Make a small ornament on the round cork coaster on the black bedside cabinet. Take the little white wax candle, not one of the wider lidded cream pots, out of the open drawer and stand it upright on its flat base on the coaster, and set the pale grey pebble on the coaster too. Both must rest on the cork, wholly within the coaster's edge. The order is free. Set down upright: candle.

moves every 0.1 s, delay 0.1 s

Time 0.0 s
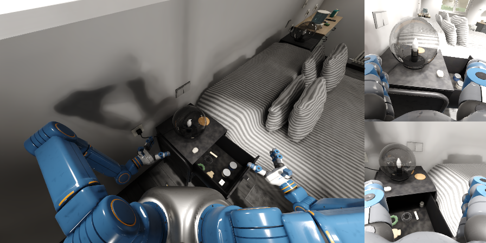C553 R599656310458507591590492542115t500428616i515570617m485570617e627576249 L470670333572507569569481430115t500572616i515429617m485429617e398596303

hold
R497499502499500499500t500505500i500494500m500494500
R492498505497499497500t500511500i500488500m500488500
R483496511496498496500t500511500i500489500m500489500
R473495517494497495500t500510499i500490499m500490499
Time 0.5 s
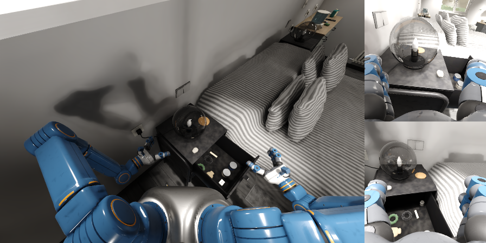C553 R595655313457512590589490544101t500437617i515560618m485560618e626573251 L469670333572507569569481430115t500572616i515429617m485429617e398596303

R465494522493497494500t500510499i500490499m500490499
R459493525492497494500t500511500i500489500m500489500
R456492527491496494500t500511500i500488500m500488500
R456492527491496494500t500512500i500488500m500488500
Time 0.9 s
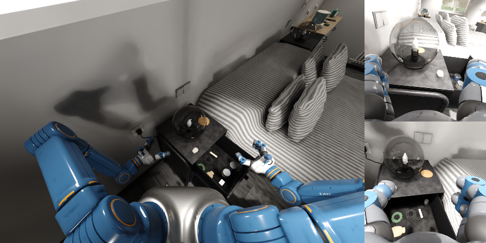C553 R578652323455526585586488549078t500449616i515549618m485549618e621565260 L470670333572507569569481430115t500572616i515429617m485429617e398597303

R456492527491497494500t500508500i500493500m500493500
R457492527491497493500t500506499i500495499m500495499
R457492526491496493500t500502500i500498500m500498500
R457492526492496494500t500503500i500498500m500498500
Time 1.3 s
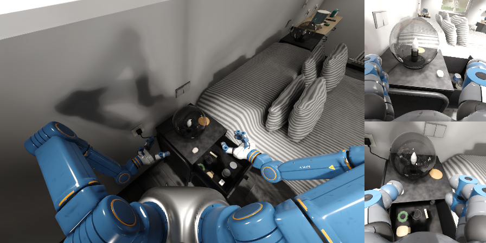C553 R559649335454541578582487556062t500457616i515542617m485542617e613557274 L470670333572507569569481430115t500572616i515429617m485429617e398597303

R457491526495497494500t500510498i500492499m500492499
R456490525499498494500t500502500i500498500m500498500e473491532
R459490522501498495500t500506499i500495499m500495499e475495529
R465491519502498496500t500497501i500501501m500501501e476495525
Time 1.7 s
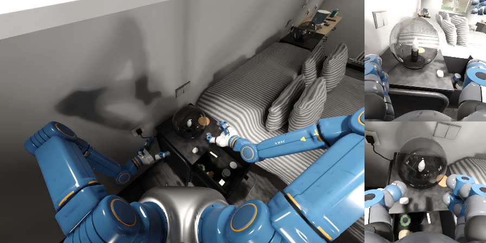C553 R540645346454548575578482560053t500462615i515538617m485538617e601553288 L470670333572507569569481430115t500572616i515429617m485429617e398596303

R475492514502498496500e479494517
R484495509500499496500e484493509
R492497505499499497500i500501500m500501500
hold
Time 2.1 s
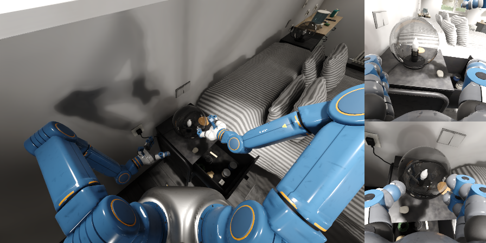C553 R532643351455550574576477561057t500460616i515539618m485539618e594550293 L470670333572507569569481430115t500572616i515429617m485429617e398596303

hold
R500500499
hold
hold
R500502500 L500502499
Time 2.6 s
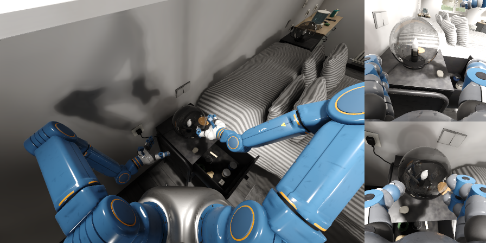C553 R532643351455550574575477562057t500459616i515539617m485539617e594550293 L470670333572507569569481430115t500572616i515429617m485429617e398596303

R500507500e500507500 L500507499e500507500
R500512500e500513499 L500512500e500512500
R500516499e500517499 L500516500e500516500
R500519499e500520501 L500519500e500520500
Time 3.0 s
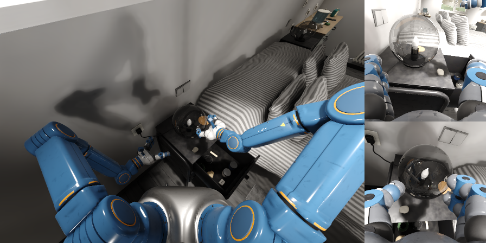C553 R532643351455550574575477562057t500459616i515539617m485539617e594551293 L470670333572507569569481430115t500572616i515429617m485429617e398598303

R500524500e501524503 L500524500e500525500
R500525500e500525503 L500525500e500525500
R500524500e500523502 L500523500e500523500
R500521499e500521500 L500521499e500521500
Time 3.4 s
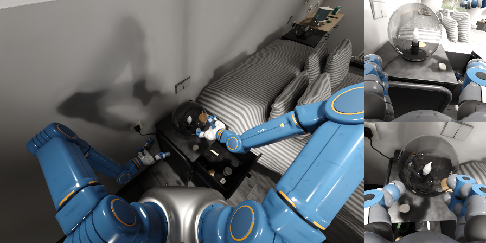C553 R532645351455550574575477562057t500459616i515539617m485539617e594553294 L470672333572507569569481430115t500572616i515429617m485429617e398599303

R500519499e500520499 L500520499e500521500
R500520500e500521500 L500520500e500521500
R500520500e500520500 L500519500e500519500
R500520500e500520500 L500520500e500520500
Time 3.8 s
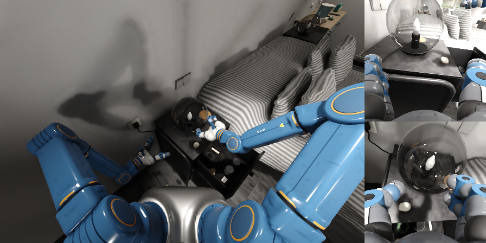C553 R532645351455550574575477562057t500459616i515539617m485539617e594553294 L470672333572507569569481430115t500572616i515429617m485429617e398599303

R500519500e500519499 L500520500e500520500
R500520500e500521500 L500521500e500521500
R500520500e500520500 L500520499e500520500
R500520499e500521500 L500520499e500520500
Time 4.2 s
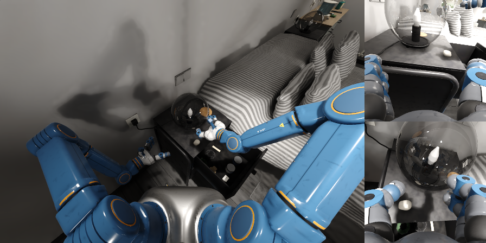C553 R532645351455550574575477562057t500459616i515539617m485539617e594553294 L470672333572507569569481430115t500572616i515429617m485429617e398599303

R500519499e500519499 L500519500e500519500
R500520500e500520500 L500520500e500520500
R500520500e500520500 L500520500e500520500
R500520500e500520500 L500520500e500520500
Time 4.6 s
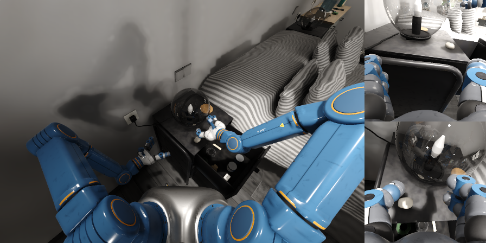C553 R532645351455550574575477562057t500459616i515539617m485539617e594553294 L470672333572507569569481430115t500572616i515429617m485429617e398599303

R500519499e500520500 L500519500e500519500
R500518499e500519500 L500518499e500519500
R500519500e500519500 L500519499e500519500
R500520500e499520500 L500520500e500520500
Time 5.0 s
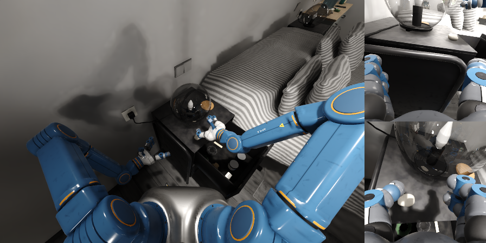C553 R532645351455550574575477562057t500459616i515539617m485539617e594553294 L470672333572507569569481430115t500572616i515429617m485429617e398599303

R500521500e500521500 L500521500e500521500
R500519500e500520499 L500519500e500519500
R500516500e499516497 L500516500e500516500
R500511499e499512496 L500511500e500511499
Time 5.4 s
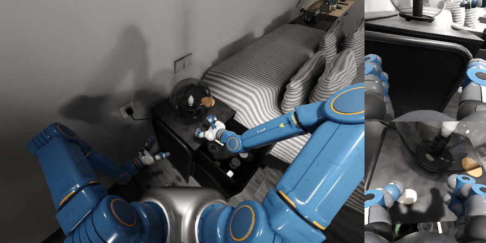C553 R532644351455550574576477562057t500459616i515539617m485539617e594552293 L470671333572507569569481430115t500572616i515429617m485429617e398598303

R499506499e500507497 L500506499
hold
hold
hold
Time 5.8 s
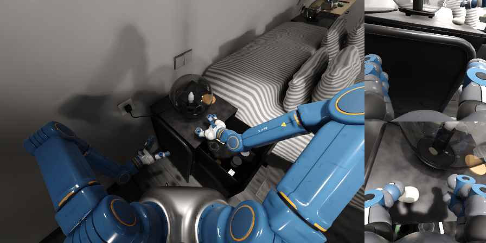C553 R532642351455550574575477562057t500459616i515539617m485539617e594550293 L470670333572507569569481430115t500572616i515429617m485429617e398596303

hold
hold
R494505499e493502509 L500500500
R488511498e486505518
R484516498
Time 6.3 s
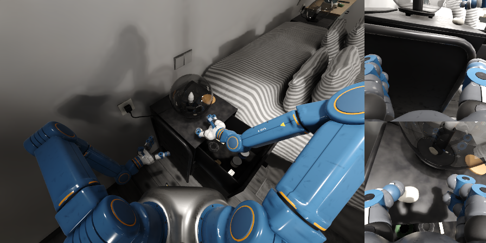C553 R530644351455550574575477562057t500459616i515539617m485539617e591551297 L469670333572507569569481430115t500572616i515429617m485429617e398596303

R486519498500501500500e486516523
R491519498e486515520
R497517499e492514515
R500513500
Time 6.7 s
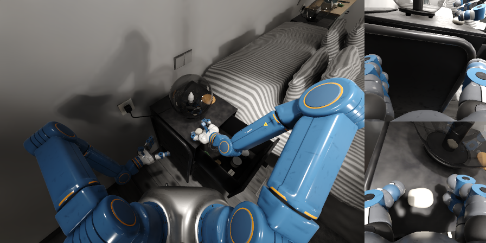C553 R525652350455550574576477561057t500459616i515539617m485539617e586558305 L470670333572507569569481430115t500572616i515429617m485429617e398596303

R501509500
hold
R501505500
hold
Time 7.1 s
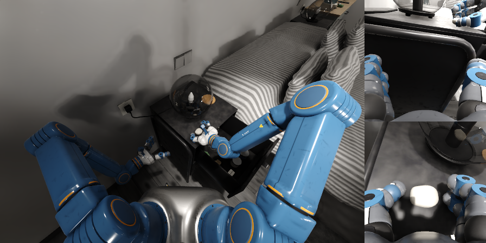C553 R525654350454549574576478561056t500461616i515539617m485539617e587560306 L470670333572507569569481430115t500572616i515429617m485429617e398597303

hold
R501503500
R501501500t500502500i500497500m500497500
Rt500508500i500491500m500491500
Rt500512500i500488500m500488500
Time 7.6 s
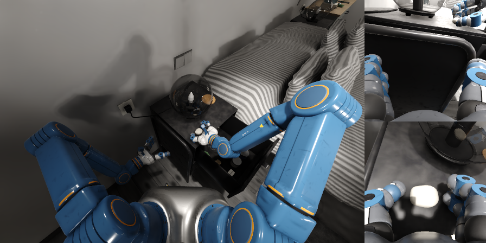C553 R525654350454549574576478561055t500461616i515538617m485538617e586559306 L470670333572507569569481430115t500572616i515429617m485429617e398597303

Rt500510500i500491500m500491500
Rt500503499i500497499m500497499
Rt500503498i500497498m500496498
Ri500499499m500497498
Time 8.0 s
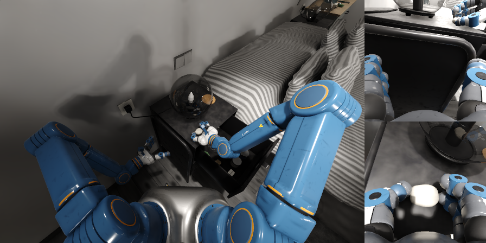C553 R525655350455550574576478561039t500469616i515529617m485531618e586559306 L470670333572507569569481430115t500572616i515429617m485429617e398597303

Rt500503499i500499500m500496499
Rt500503499i500498500
Rt500504499m501495499
Rt500505499i500497500m501494499
R500499500t500504499i500499500
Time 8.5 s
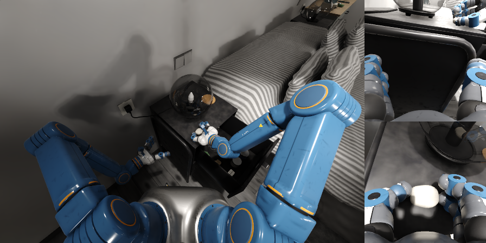C553 R525655350455550574576477561037t500470615i515526616m484531617e586559306 L470670333572507569569481430115t500572616i515429617m485429617e398597303

R502494499t500502500i500501500m501496499
R506489499501499500500
R517485501503497500500
R529483505504496500500
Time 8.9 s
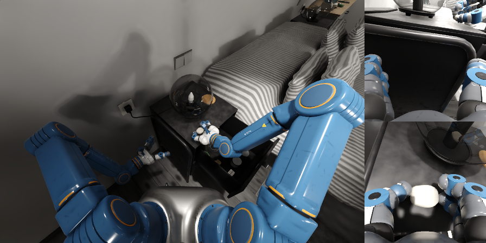C553 R529651350454549574575476562037t500469616i515527616m484531617e588556302 L470670333572507569569481430115t500572616i515429617m485429617e398597303

R538486512506494500500t500504499i500499500m501495499e528494472
R541491519507492501500t500505499i500498500e530504475
R539496527506492501500t500505498m502494498e525510483
R534499533505492500500t500506498i500498499m502493498e519514492
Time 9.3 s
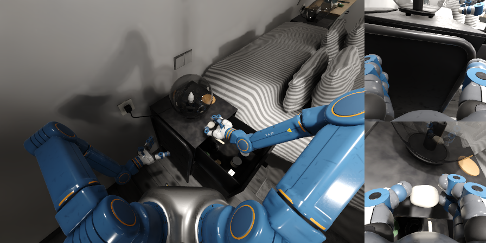C553 R545646358446542573568471567036t500470616i515526616m484531618e599555292 L469670333572507569569481430115t500572616i515429617m485429617e398596303

R528501538504491499500t500506498i500498499m502492498
R523501542503491500500t500506498i500498499
R518501544502491500500t500507498i500498500m502491498
R513501545501491500500i500498500
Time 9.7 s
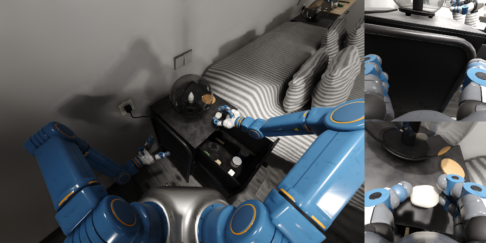C553 R556647376436539567558467574034t500471615i515524616m484531618e602564295 L470670333572507569569481430115t500572616i515429617m485429617e398596303

R510500547499491500500
R506498548498491499500
R502496547497491499500i500499500m502489497
R498494545496491499500
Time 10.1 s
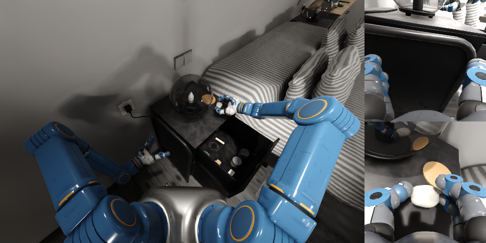C553 R559647397428541556547469583033t500471615i515523616m484531618e593574308 L470670333572507569569481430115t500572616i515429617m485429617e398596303

R494493540496491499500
R490493534495492499500
R487496525496494499500
R485499518497496499500
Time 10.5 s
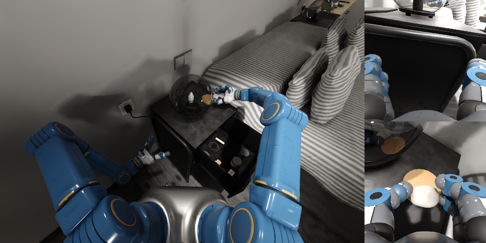C553 R555645411422546542535475591033t500471616i515522616m484531618e580590319 L470670333572507569569481430115t500572616i515429617m485429617e398596303

R486502512498498500500
R488504508
R494503504
Rm504490497
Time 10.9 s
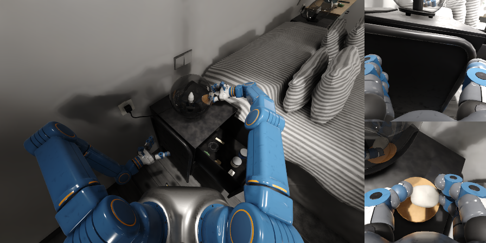C553 R550646415421547540533477592033t500471616i515522616m484531618e575598322 L470670333572507569569481430115t500572616i515429617m485429617e398596303

R500499500
hold
R499500500
R495501500
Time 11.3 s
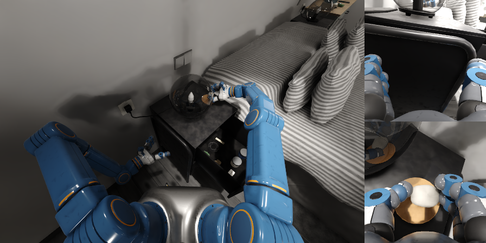C553 R549647415421547540533477592033t500471616i515522616m484531618e575598322 L470670333572507569569481430115t500572616i515429617m485429617e398596303

R489503500
R485505501
R484507501500499499500
R488509500
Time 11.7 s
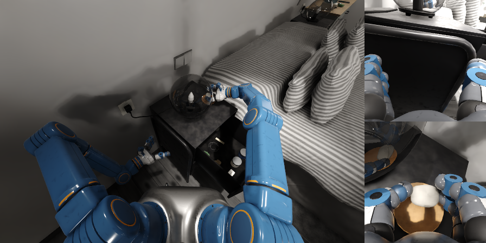C553 R544649416421547539532477592033t500471616i515522616m485531618e572598323 L470670333572507569569481430115t500572616i515429617m485429617e398596303

R494510500
R498508499
R500505499t500505499m502492498
R500502500t500502499m501497499
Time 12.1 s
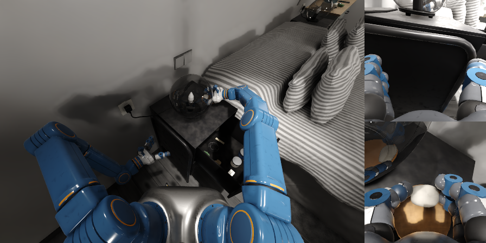C553 R542653416421547539532477592033t500471616i515522616m484531618e571600323 L470670333572507569569481430115t500572616i515429617m485429617e398596303

R500501500t500499500i500501500m500501500
Rt500499500i500502500m500501500
Rt500498500i500503500m500502500
Rt500498500i500503500m500502500
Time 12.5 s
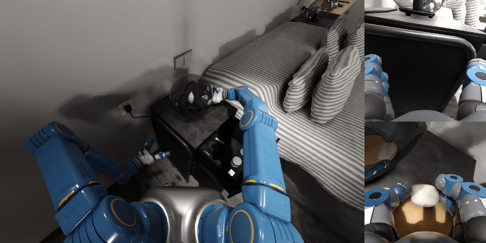C553 R542653416421547539532477592037t500469616i515524616m484533618e571601323 L470670333572507569569481430115t500572616i515429617m485429617e398596303

Rt500494500i500508501m500505500
Rt500494500i500510501m500504499
Ri500509501m500502499
Ri500507501
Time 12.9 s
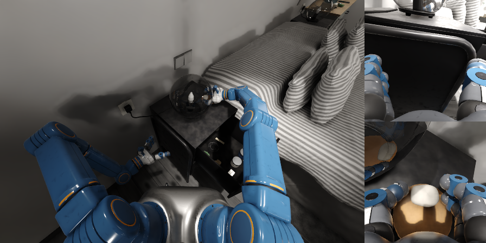C553 R542653416421547539532477592048t500464616i515532617m484536618e571601323 L470670333572507569569481430115t500572616i515429617m485429617e398596303

hold
hold
hold
hold
R503497498
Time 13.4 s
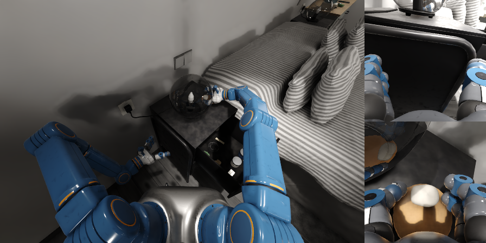C553 R542653416421547539532477592051t500462616i515536617m484536617e571601323 L470670333572507569569481430115t500572616i515429617m485429617e398596303

R507493496
R512488493
R518485489500501500500
R525481483500503500500
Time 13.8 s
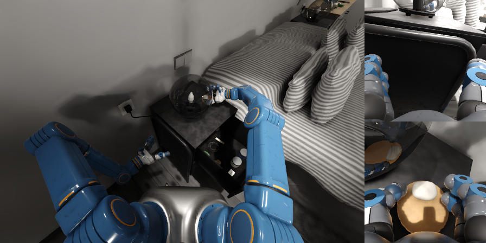C553 R547649413421547540533477592051t500462616i515536617m484536617e576593321 L470670333572507569569481430115t500572616i515429617m485429617e398596303

R532478478500505501500t500503500i500497500m501497500
R535479472500507501500t500505500i500495500m501495500e525454478
R535485467499508500500t500505500e524456474
R533492463499511500500t500505500i500495500m500495500e526461470
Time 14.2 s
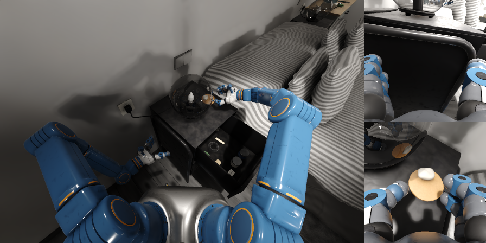C553 R562641401426547548542477588044t500466616i515532617m485533617e588573312 L470670333572507569569481430115t500572616i515429617m485429617e398596303

R531499461499513501500t500502499i500498499m500498499
R528506459499514501500t500502500i500498500m500498500
R524512460499515501500t500502500m500498500
R520519462500516501500t500505498i500497499m500496499
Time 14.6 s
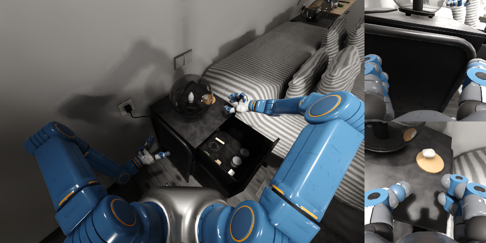C553 R574643384437546563561479576039t500469616i515530617m485530617e599561297 L470670333572507569569481430115t500572616i515429617m485429617e398596303

R516524465500516500500t500501500i500499500m500499500
R512527470500515500500
R508529476501514500500e515512491
R504533482502514500500e512519499
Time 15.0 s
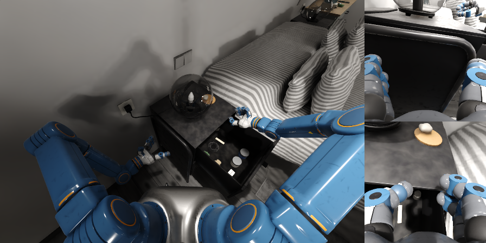C553 R580654371454546576577478560036t500470616i515529617m485529617e607563289 L470670333572507569569481430115t500572616i515429617m485429617e398596303

R501536487502514500500
R498540494503514499500
R495543500503515499500
R490546507503515499500
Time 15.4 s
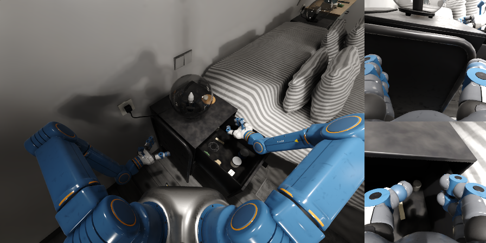C553 R579672367471543586588476541037t500470616i515529617m485529617e609578294 L470670333572507569569481430115t500572616i515429617m485429617e398597303

R487545514504514498500
R486544519504513498500
R484541523504513498500e480552522
R484534523504511498500
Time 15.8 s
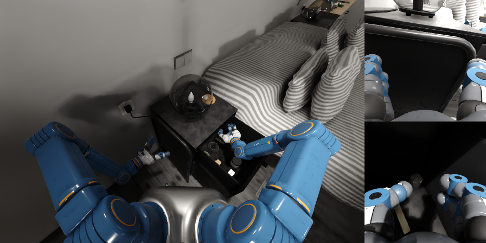C553 R573691375490538592594472522037t500470616i515529617m485529617e603600305 L470670333572507569569481430115t500572616i515429617m485429617e398596303

R487527521503509498500
R490518517503506499500
R493512511502504500500
R496505506
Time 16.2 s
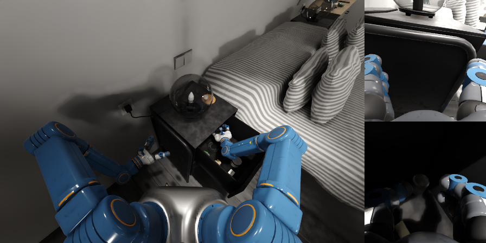C553 R568700382500535594595470511037t500470616i515529617m485529617e595612309 L470670333572507569569481430115t500572616i515429617m485429617e398596303

hold
hold
hold
hold
R500504503
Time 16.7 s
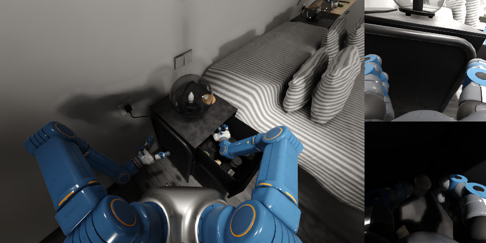C553 R568701383500535594595470511037t500470616i515529617m485529617e595612310 L470670333572507569569481430115t500572616i515429617m485429617e398596303

R500509506
R500513509
R500514510499499500500
R500511510
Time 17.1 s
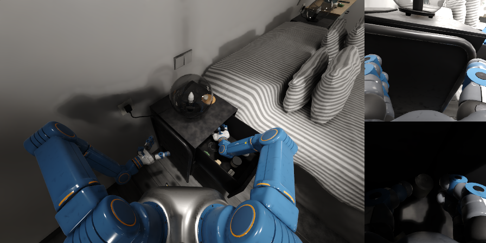C553 R568706386500535594595470511037t500470616i515529617m485529617e592617311 L470670333572507569569481430115t500572616i515429617m485429617e398596303

R500508509500499501500
R500505507
R500503504
R500501502
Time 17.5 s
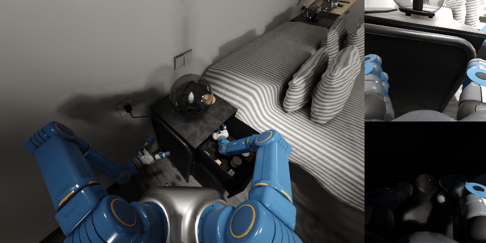C553 R568708389498535594595471512037t500470616i515529617m485529617e590620311 L470670333572507569569481430115t500572616i515429617m485429617e398596303

hold
hold
hold
R500499503
R500499505
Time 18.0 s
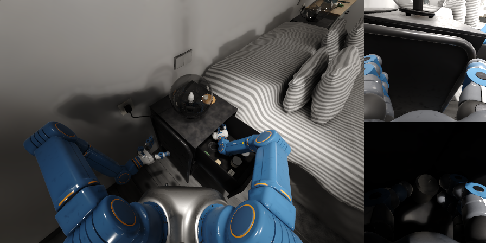C553 R568708390499535594595471512037t500470616i515529617m485529617e590621311 L470670333572507569569481430115t500572616i515429617m485429617e398596303

R500500505
R501500505
R501499504
Ri500502501
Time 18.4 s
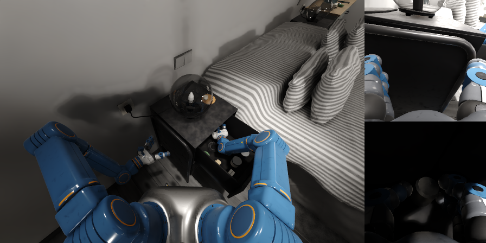C553 R568709391499535594595471512035t500470616i515527617m485528617e589621312 L470670333572507569569481430115t500572616i515429617m485429617e398596303

Rt500504500i500497501m500497501
Rt500502499i500499500m500499500
Rt500505498i500497499m500497499
Rt500506498i500497499m500496499
Rm500497499
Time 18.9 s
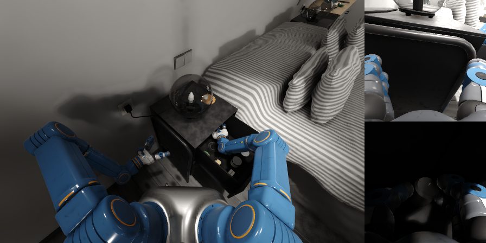C553 R568709392499535594595471512030t500472615i515525617m485525617e589621312 L470670333572507569569481430115t500572616i515429617m485429617e398596303

hold
R501499501i500498500m501496499
R501499499
R501497494t500505499
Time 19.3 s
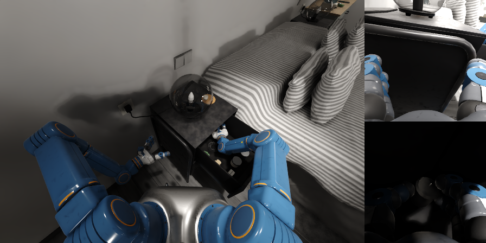C553 R568708391499535594595471512028t500474615i515523616m484525617e589621311 L470670333572507569569481430115t500572616i515429617m485429617e398596303

R500496489i500499499m501495498
R499497486e509496495
R500497485
R500498487
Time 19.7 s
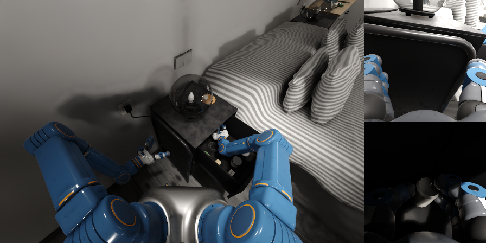C553 R568707387499535594595471512027t500475615i515521615m484526617e592619310 L470670333572507569569481430115t500572616i515429617m485429617e398596303

R500498491i500499500m502493498
R500499494
hold
hold
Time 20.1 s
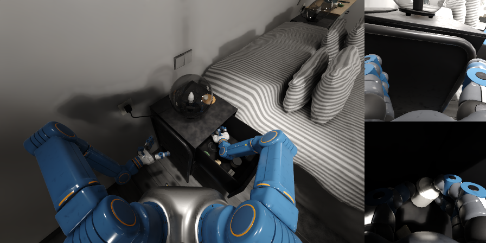C553 R568707383499535594595471512026t500475615i515521615m484526617e593618309 L470670333572507569569481430115t500572616i515429617m485429617e398596303

hold
hold
Rm502494498
Rt500503499i500501501
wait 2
R500502500
